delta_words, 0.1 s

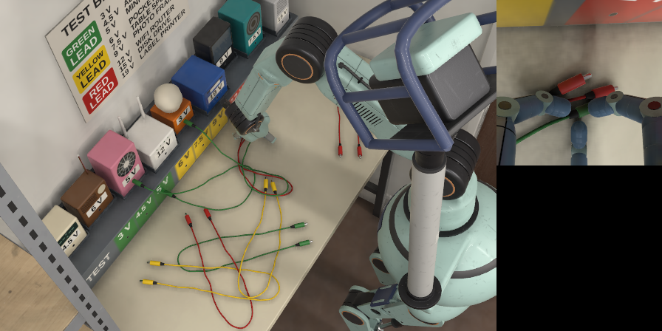R -82 1533 1087, 8 88 46, 93 -23 28, 22, tips 0 -19 132, 16 10 132, -17 9 133. Base. Camera 1541, -6 84 53, 100 7 0

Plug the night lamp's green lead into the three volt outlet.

R down 4 tipaway 0 open 1t500500500i500500500m500500499
